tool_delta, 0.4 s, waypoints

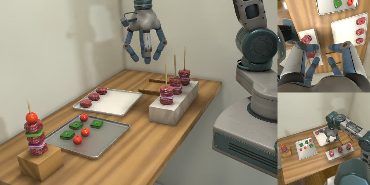R 9 302 994, 1 100 0, -13 0 99, 46, tips 0 -33 157, 33 0 157, 0 33 157, -33 0 158. Base. Camera 507, -2 40 92, 100 5 0

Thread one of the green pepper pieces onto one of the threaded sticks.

R618446573500501500499t500500500i500500500m500500500r500500500 B500500500
